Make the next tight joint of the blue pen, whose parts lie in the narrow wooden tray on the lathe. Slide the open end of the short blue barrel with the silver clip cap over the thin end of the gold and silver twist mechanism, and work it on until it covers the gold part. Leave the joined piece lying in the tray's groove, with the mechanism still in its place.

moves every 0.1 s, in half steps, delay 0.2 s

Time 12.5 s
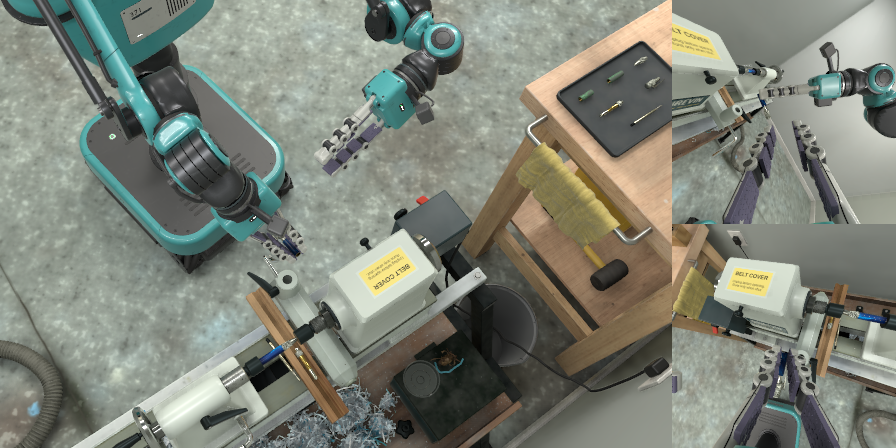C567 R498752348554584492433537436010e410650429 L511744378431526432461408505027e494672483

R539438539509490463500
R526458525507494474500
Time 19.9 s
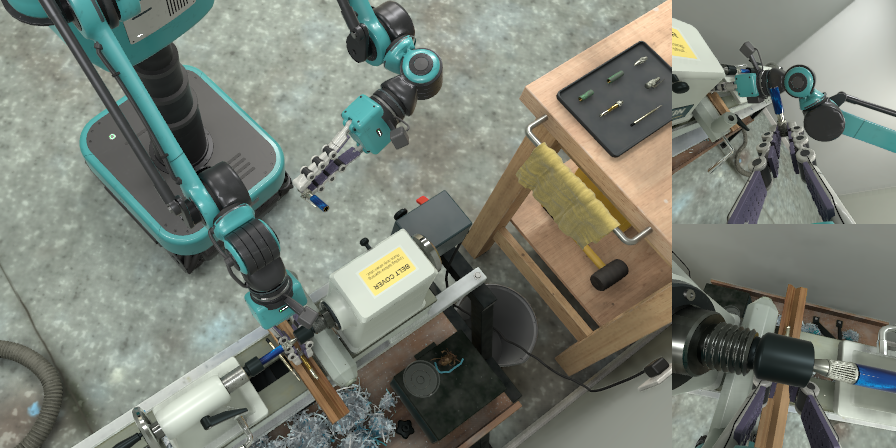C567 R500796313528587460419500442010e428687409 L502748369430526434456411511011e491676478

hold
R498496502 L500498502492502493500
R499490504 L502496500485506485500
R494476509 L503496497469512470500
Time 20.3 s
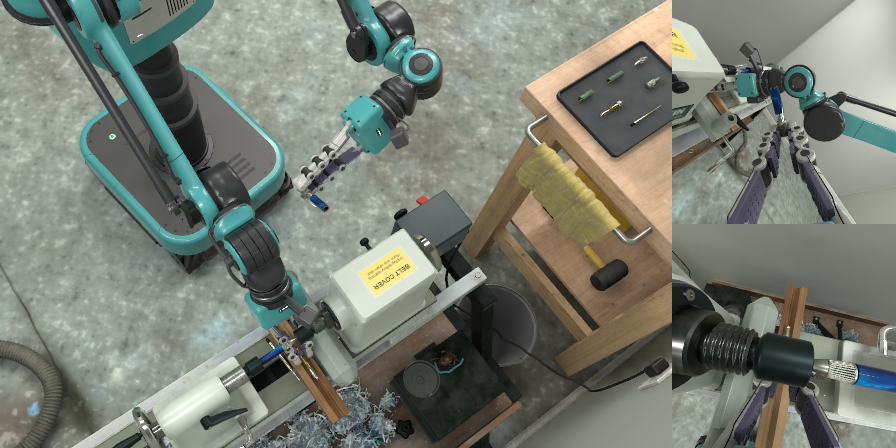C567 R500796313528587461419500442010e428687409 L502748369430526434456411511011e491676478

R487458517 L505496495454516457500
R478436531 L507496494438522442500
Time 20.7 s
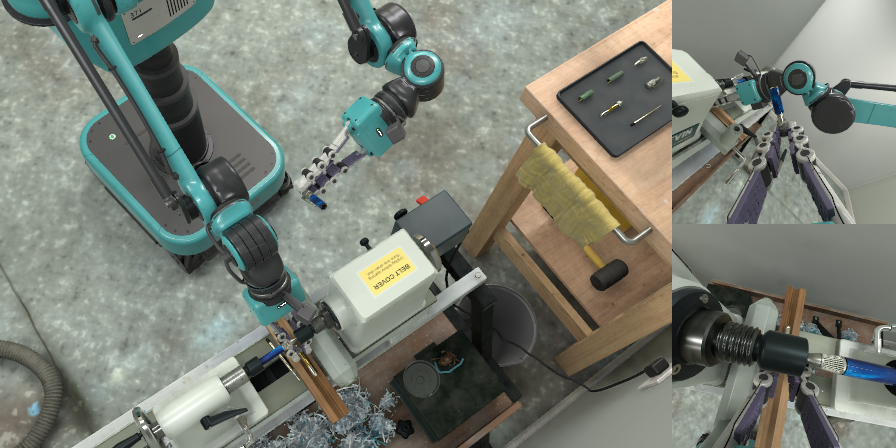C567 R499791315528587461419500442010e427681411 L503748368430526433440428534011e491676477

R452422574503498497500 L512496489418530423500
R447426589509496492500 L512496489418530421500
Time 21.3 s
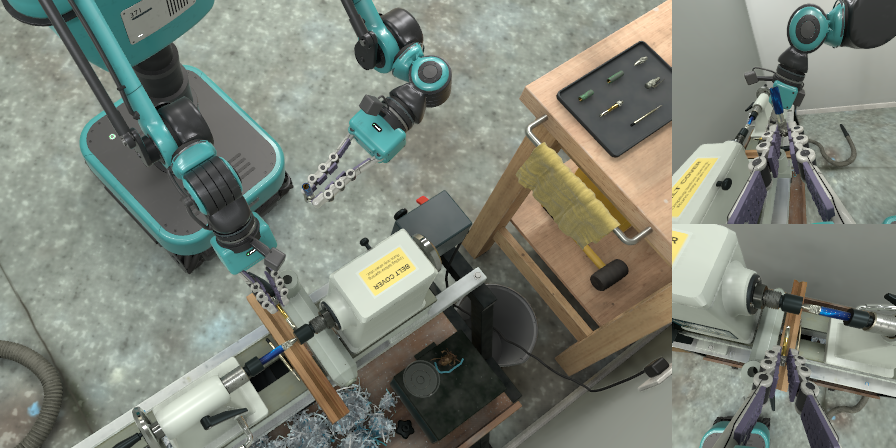C567 R487773334536587466421509440010e416657423 L506748364430526433434512574011e493679476

R459424623536486460500 L512496489418530421500
R465422622536486458500 L512496489418530421500
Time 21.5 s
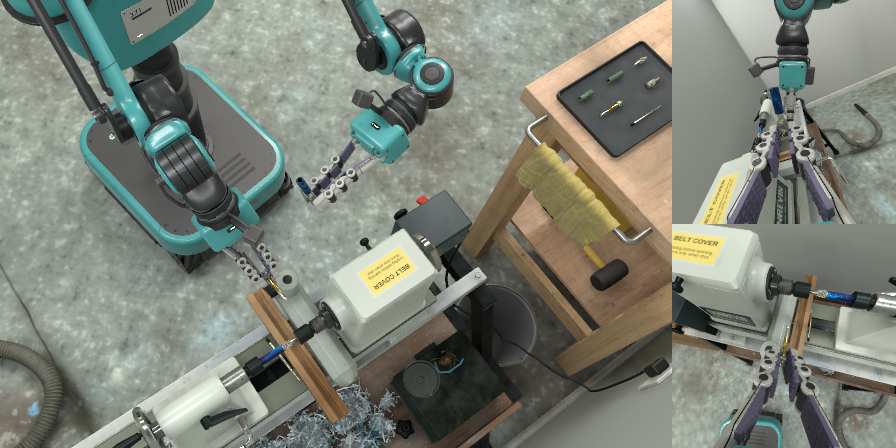C567 R483767344545586475424522439010e410651427 L507748363431526433446542572011e493680476

R472422618534486460500 L512496489420528421500
R485426610527488466500 L510496490423526424500
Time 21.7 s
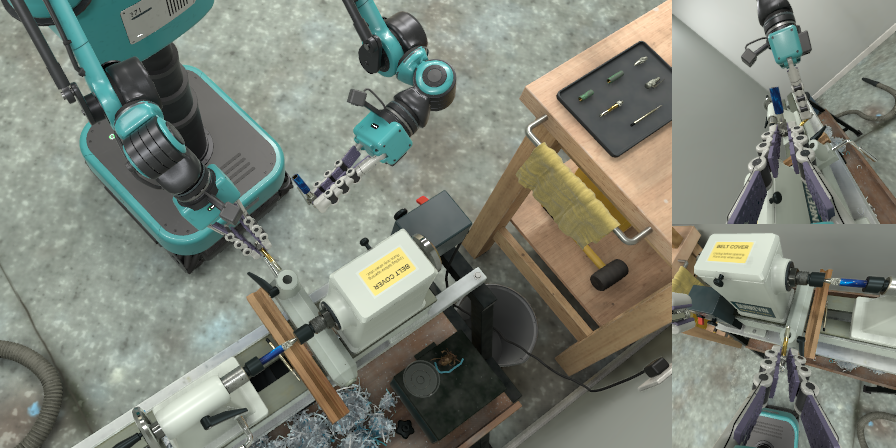C567 R480761354555582485430537439010e404646431 L508748362431526433464568563011e493682475

R498432598521490473500 L510494490428526430500
R512442583515494483500 L509496492441522443500
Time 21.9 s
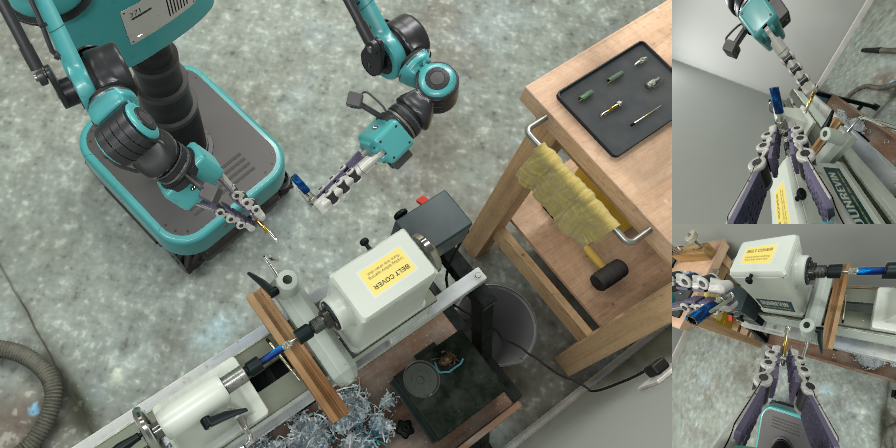C567 R478755363564577494436549440010e400642435 L509748361431526432485587548011e494683475

R522452567 L507496494454516457500
R523462550 L504496499471510471500
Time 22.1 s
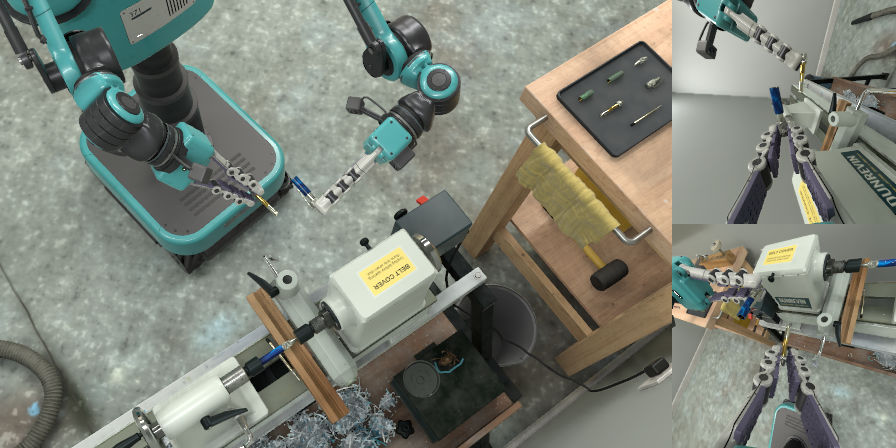C567 R479750370568573499440555442010e398640439 L510747360431526432505595531011e494684475

R520472535
R513482522 L500496502492502493500
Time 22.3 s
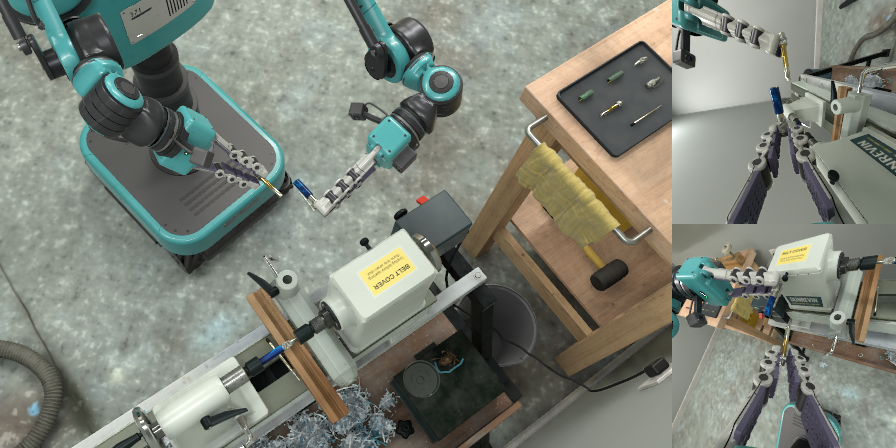C567 R481747375569572500441557442010e397638442 L511748360431526432515597521011e494684475

hold
hold
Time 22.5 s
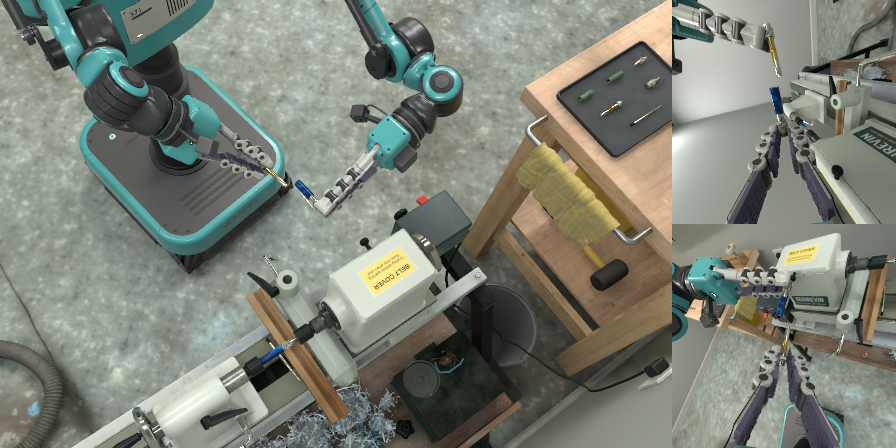C567 R482746377569572500441557442010e396637444 L511747360431526432518597519011e494684475

hold
R498496502
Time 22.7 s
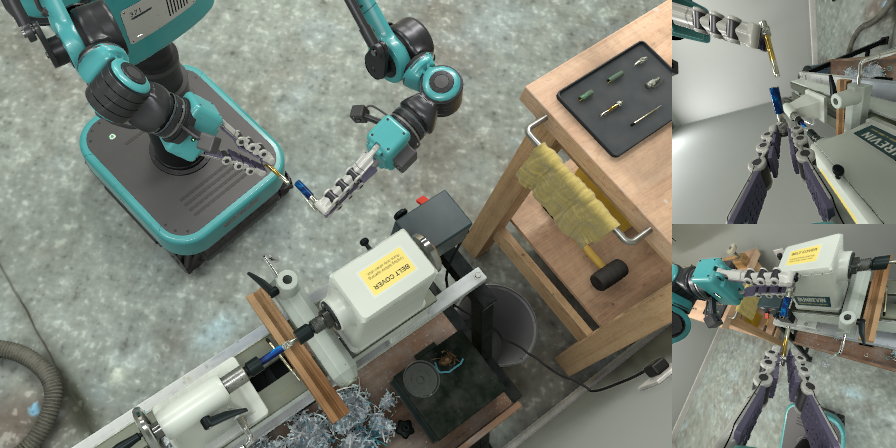C567 R482746377570572500441557442010e396637444 L511748360431525432518597518011e494685475

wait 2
L497498503502498500500
L495502503502496502500
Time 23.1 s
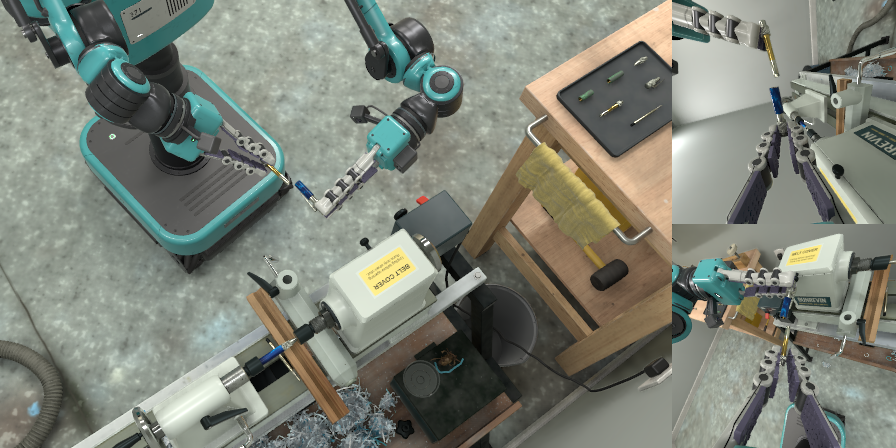C567 R482746377570572501442557442010e396637444 L511747360431525432518597518011e494685475

L493506506503494503500
L493510506505490503500
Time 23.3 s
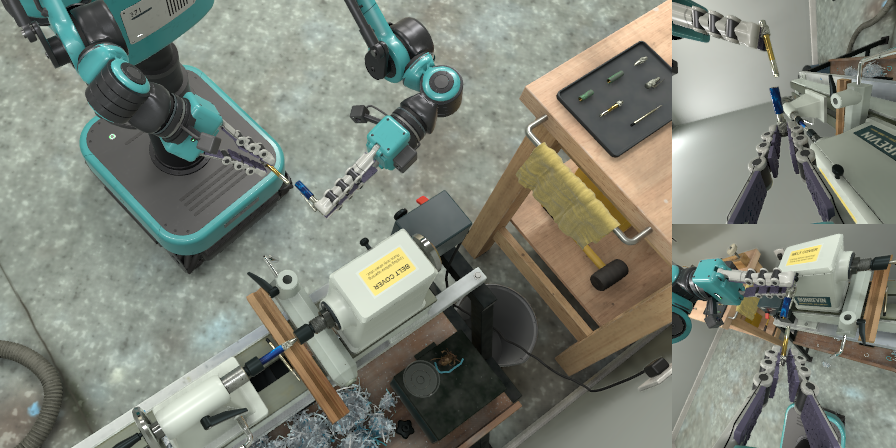C567 R482746377570572501442557442010e396637444 L511748360432526432518597519011e494684475

L491510506505490503500
L491508506505492503500
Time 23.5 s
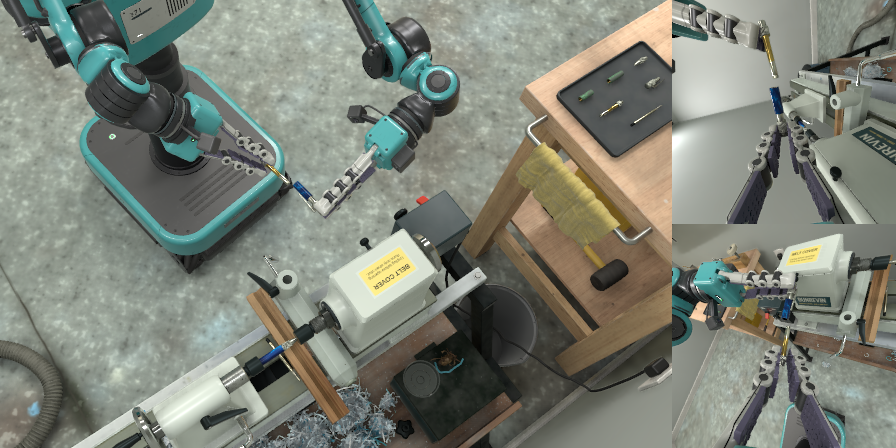C567 R482746377570572501442557442010e396637444 L510749360433526430516597520011e494683475

L491504508
L491500508
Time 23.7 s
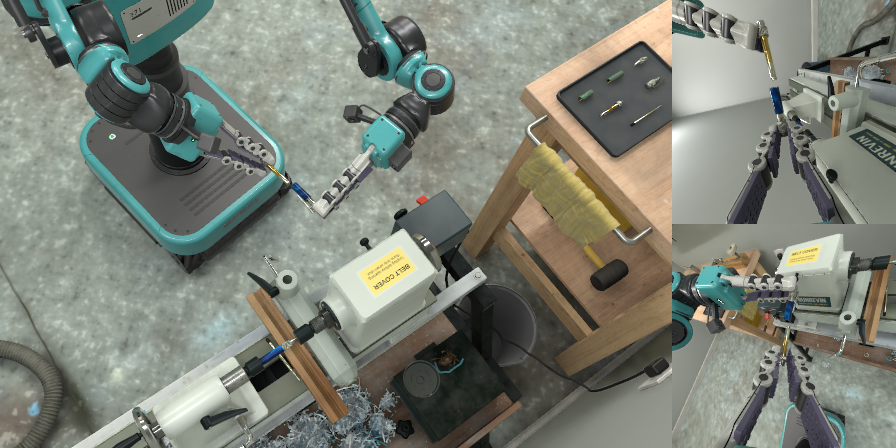C567 R482746377570572501442557442010e396637444 L509750360435526429515596522011e493682475

L492498510500498500500
L492496510
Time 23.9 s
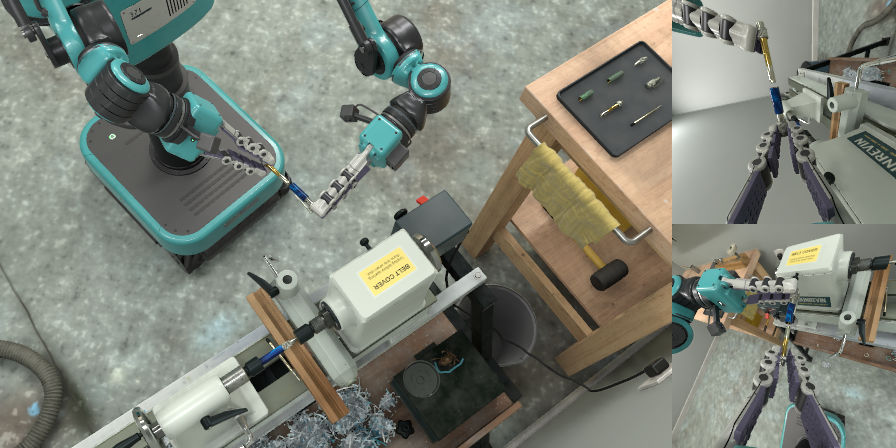C567 R482746377570572501442557442010e396637444 L509750361435526428514596523011e493681475

hold
L495496507
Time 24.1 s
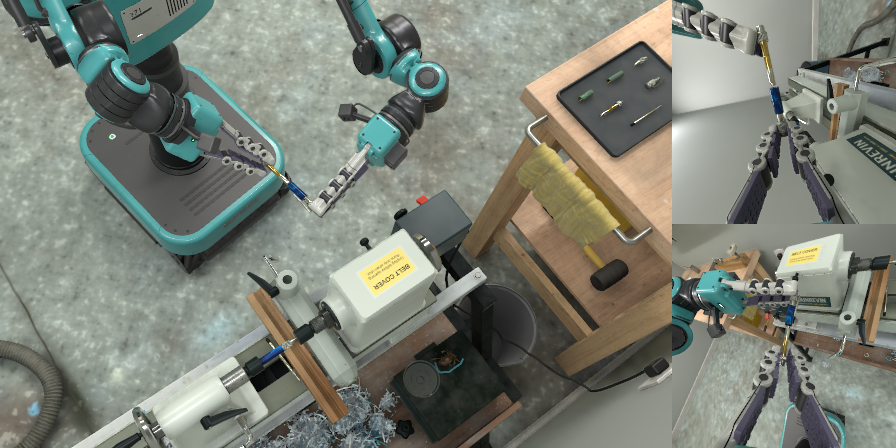C567 R482746377570572501442557442010e396637444 L508750361436526428514596523011e492680476

hold
hold
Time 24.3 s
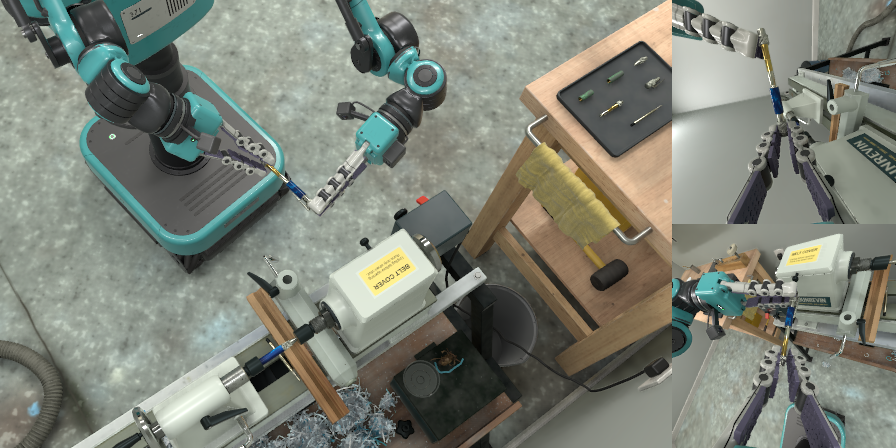C567 R482746377570572501442557442010e396637444 L508750362436526428514596523011e492680476

L498496502
hold
hold
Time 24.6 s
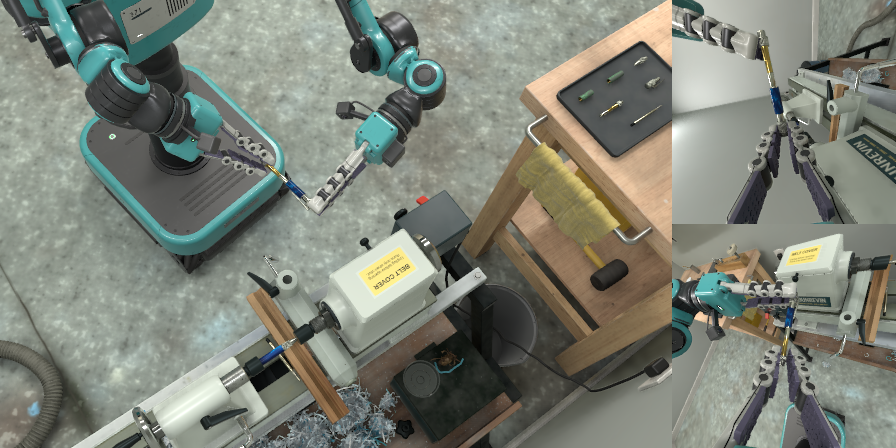C567 R482746377570572501442557442010e396637444 L508750362436526428514596523011e492680476

L495496505
L490496510
L483496518
L480496523
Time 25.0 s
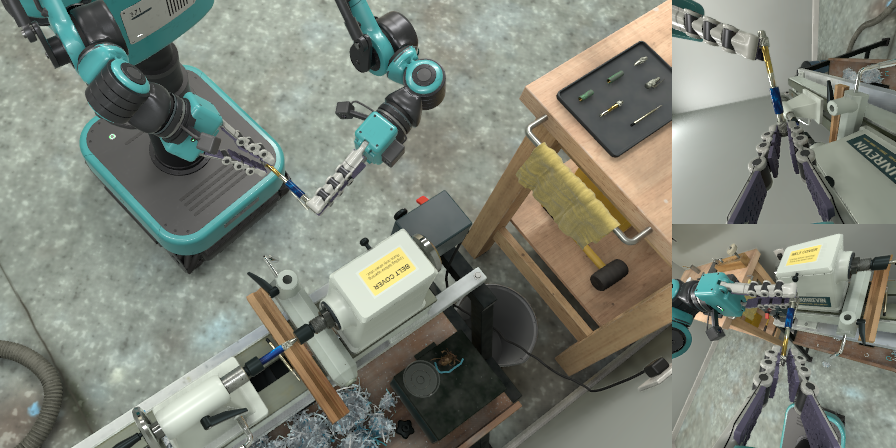C567 R482746377570572501442557442010e396637444 L507750362436526428514596523011e492679476

L478494523
L478494521
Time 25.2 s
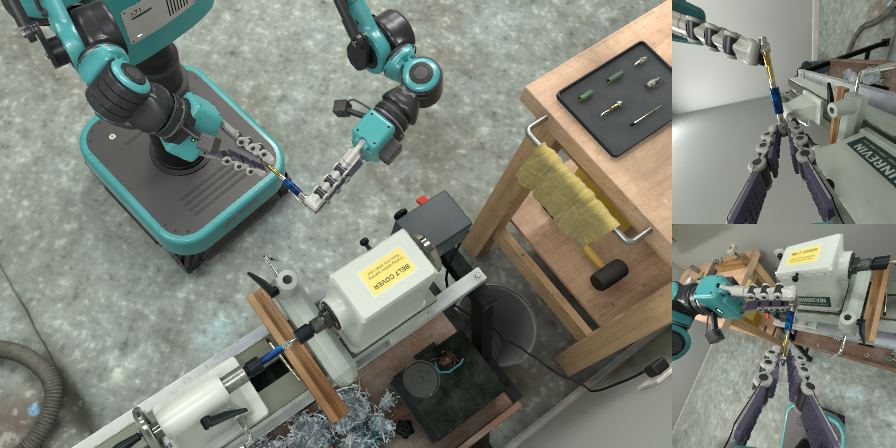C567 R482746377570572501442557442010e396637444 L506750364436526428514596523011e491678476

L483496516
L488496513
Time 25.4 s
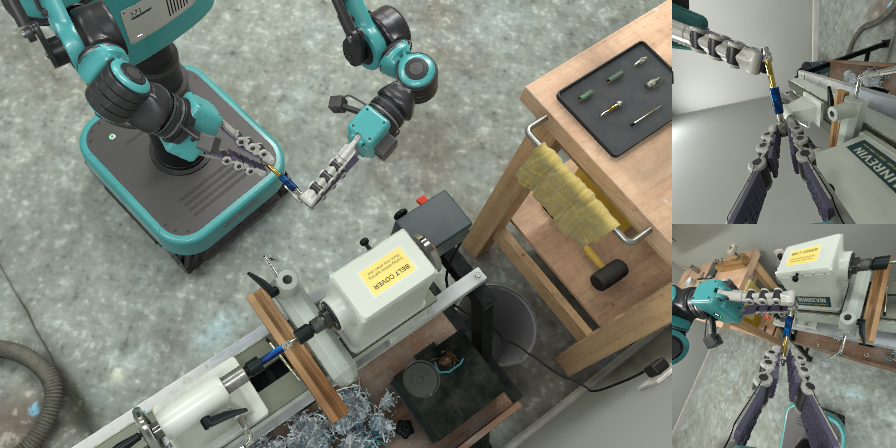C567 R482746377570572501442557442010e396637444 L504750365436526428514596523011e491676477

hold
L495496507
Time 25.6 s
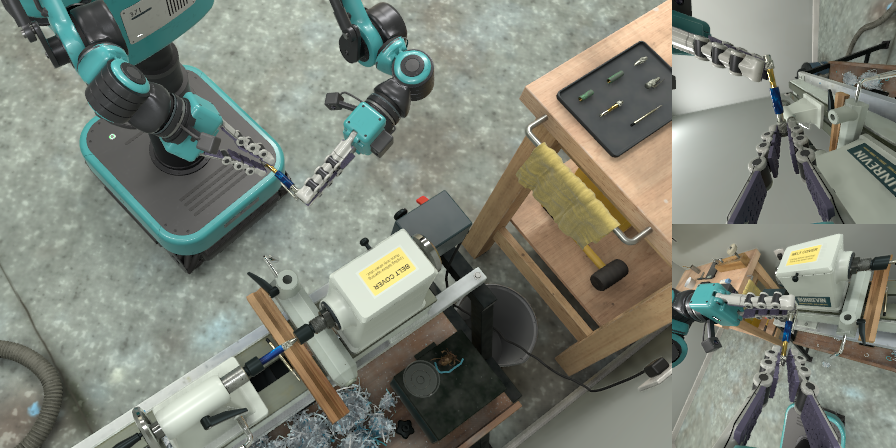C567 R482746377570572501442557442010e396637444 L503750366436526428514596523011e490675477

hold
hold
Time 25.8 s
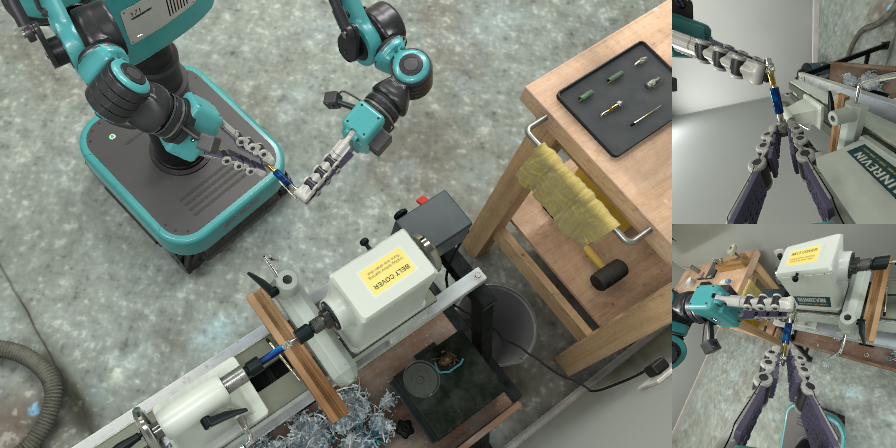C567 R482746377570572501442557442010e396637444 L502750367436526428514596523011e490675477

hold
hold
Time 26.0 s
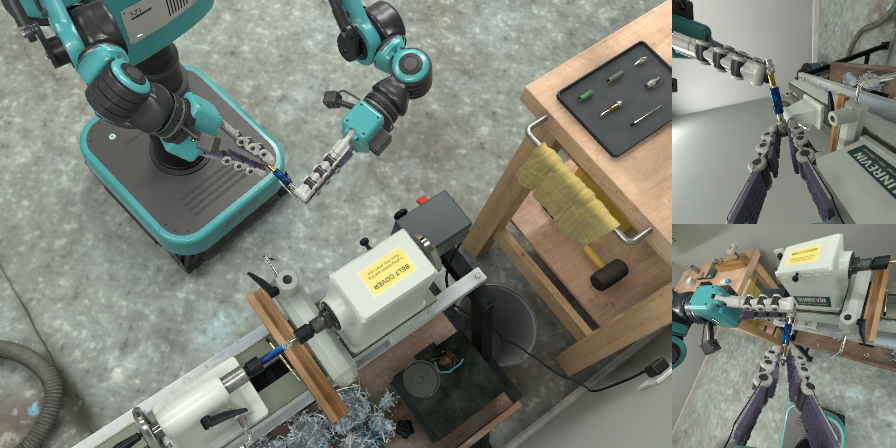C567 R482746377569572501442557442010e396637444 L502750367436526428514596523011e490675478

L497498503
L496498501
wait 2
